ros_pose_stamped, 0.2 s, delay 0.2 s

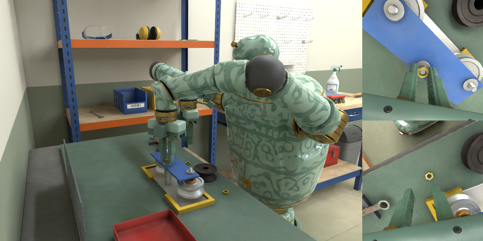R 351 -119 115, -1 1 -100, 22 98 0, 29. L 498 11 119, 0 1 -100, -50 86 1, 16. Base. Camera 822 716 446, -45 -85 -26, -88 47 0
right_pose: {position: {x: 0.3508, y: -0.1188, z: 0.1147}, orientation: {x: -0.108, y: -0.994, z: -0.002, w: 0.006}}
right_gripper: {position: 0.0290}
left_pose: {position: {x: 0.4977, y: 0.0110, z: 0.1187}, orientation: {x: 0.261, y: -0.965, z: -0.004, w: 0.001}}
left_gripper: {position: 0.0164}
base: {forward: 0.0000, left: 0.0000, turn_left: 0.000}

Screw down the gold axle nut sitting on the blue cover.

right_pose: {position: {x: 0.3507, y: -0.1186, z: 0.1147}, orientation: {x: -0.108, y: -0.994, z: -0.002, w: 0.006}}
left_pose: {position: {x: 0.4971, y: 0.0111, z: 0.1181}, orientation: {x: -0.226, y: -0.974, z: -0.002, w: -0.001}}
left_gripper: {position: 0.0003}
